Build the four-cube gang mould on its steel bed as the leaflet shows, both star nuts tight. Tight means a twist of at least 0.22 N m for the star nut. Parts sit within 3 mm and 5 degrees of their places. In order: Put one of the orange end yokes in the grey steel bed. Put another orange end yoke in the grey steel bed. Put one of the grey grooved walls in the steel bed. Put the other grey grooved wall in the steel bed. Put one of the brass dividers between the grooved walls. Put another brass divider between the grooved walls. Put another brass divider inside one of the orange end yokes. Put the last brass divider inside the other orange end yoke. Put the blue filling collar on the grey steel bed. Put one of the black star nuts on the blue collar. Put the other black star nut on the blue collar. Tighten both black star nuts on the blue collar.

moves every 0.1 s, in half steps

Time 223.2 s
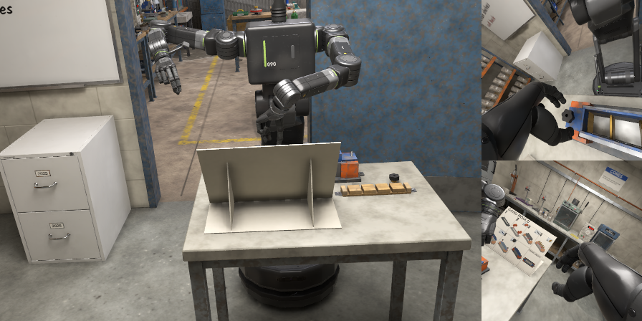C525 R432610658525589462514458410026t514526625i523568626m506567625r490540566l479539559e402572773 L518656636501600500562499422048t515485624i524421625m506422625r490460566l479461560e589604662

L552496492502460501500
L552496492501460503500e585500512
L554496493499460502500e582494513
L555496491500460500500
L553496490500460500500
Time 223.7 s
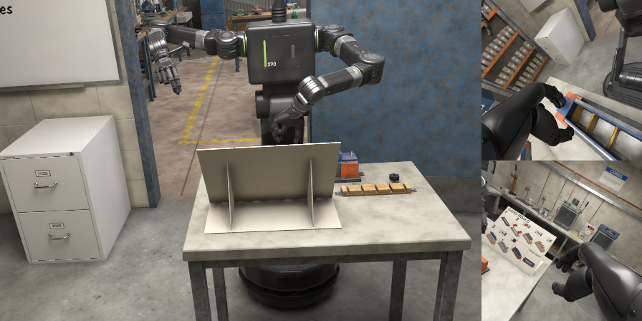C525 R432610658525589462514458410026t514526625i523568626m506567625r490540566l479539559e402572773 L531656634501600500586499449049t515485624i524421625m506422625r490460566l479461560e610604665

L553496490500458500500
L552498492500460500500
L552498492502460501500
L552498492501460503500
L553498490499460502500
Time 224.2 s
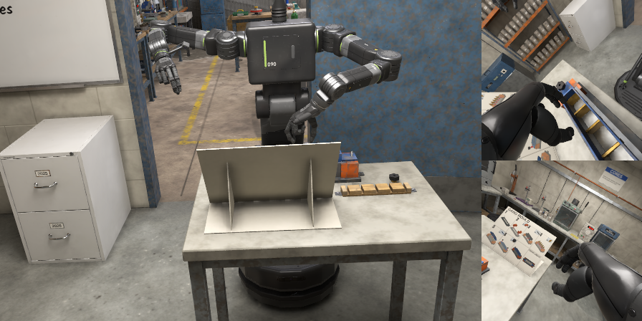C525 R432610658525589462514458410026t514526625i523568626m506567625r490540566l479539559e402572773 L544655631500600501599500483049t515485624i524421625m506422625r490460566l479461560e627604671

L554500493500460500500e556486531
L552500492500460500500
L552498492500460500500
L552498492500460500500
L553500490500460500500
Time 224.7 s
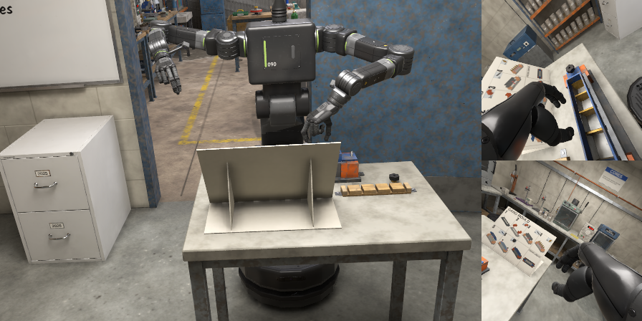C525 R432610658525589462514458410026t514526625i523568626m506567625r490540566l479539559e402572773 L557655629500600501598500519049t515485624i524421625m506422625r490460566l479461560e641601680

L553500490500460500500
L553500490500460500500
L552498492500460500500
L552498492500460500500
L553498490500460500500e528484529
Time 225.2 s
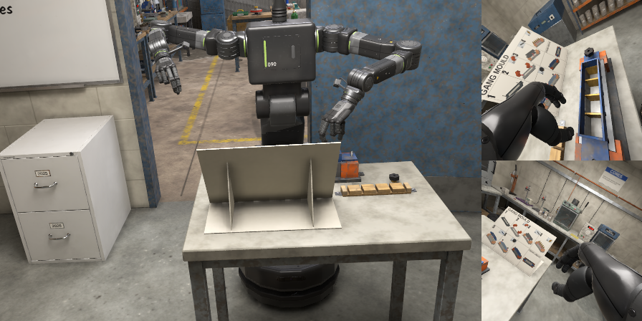C525 R432610658525589462514458410026t514526625i523568626m506567625r490540566l479539559e402572773 L570655627499600500585500552049t515485624i524421625m506422625r490460566l479461560e650598688

L553500490500460500500
L553500490500458500500
L552502492500458500500
L550500491500460500500
L551500489500460500500
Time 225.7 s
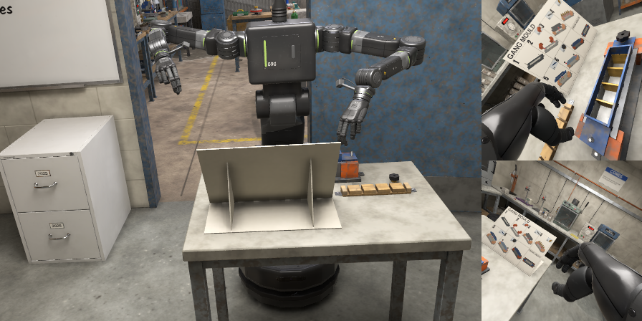C525 R432610658525589462514458410026t514526625i523568626m506567625r490540566l479539559e402572773 L583656624499600500561500579049t515485624i524421625m506422625r490460566l479461560e656596695

L553500490500460500500
L553504490500460500500
L553510490501460498500
L550524491501458498500
L550534491500458500500
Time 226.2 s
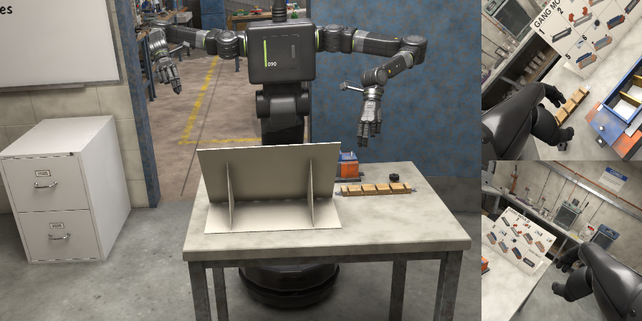C525 R432610658525589462514458410026t514526625i523568626m506567625r490540566l479539559e402572773 L596658622499600500529500596049t515485624i524421625m506422625r490460566l479461560e659597700

L550542491500460500500
L553544490500460500500
L553546490500460500500e499512502
L551546489498460499500
L551546489499460497500
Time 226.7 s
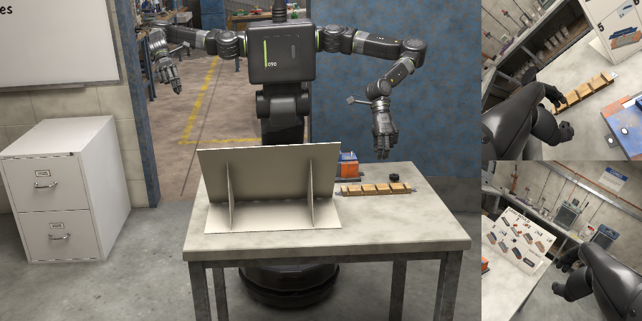C525 R432610658525589462514458410026t514526625i523568626m506567625r490540566l479539559e402572773 L609669620499600500493500600049t515485624i524421625m506422625r490460566l479461560e659601702

L549546490501460498500
L549546490500460500500
L546542491500464500500
L535530494500472500500
L521520495500482500500
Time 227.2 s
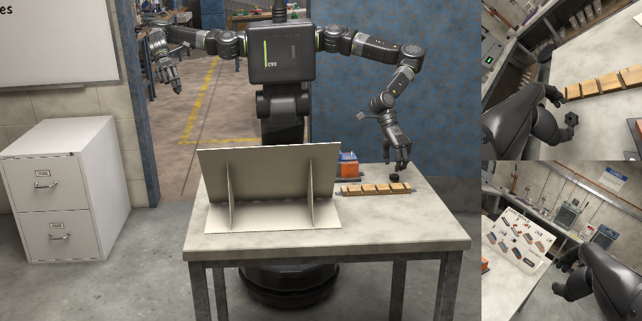C525 R432610658525589462514458410026t514526625i523568626m506567625r490540566l479539559e402572773 L621680617499600500463500593049t515485624i524421625m506422625r490460566l479461560e657606701

L510510499500490500500
hold
L503498499
hold
hold
L500510500
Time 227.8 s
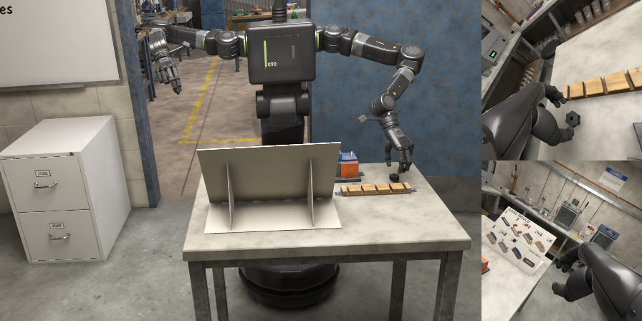C525 R432610658525589462514458410026t514526625i523568626m506567625r490540566l479539559e402572773 L622681617499600500458500591049t515485624i524421625m506422625r490460566l479461560e657607700

L499522502501500498500
L499536502
L497540501
L499534502e492510493
L500522500e494504494
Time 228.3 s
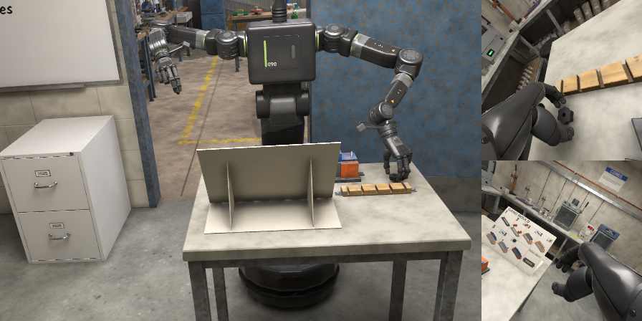C525 R432610658525589462514458410026t514526625i523568626m506567625r490540566l479539559e402572773 L622690618500600500458500591049t515485624i524421625m506422625r490460566l479461560e655610699

L501510498
hold
L500500500
Lt500497500i500503500m500503500
Lt500491500i500509500m500509500
Lt500488500i500512500m500512500
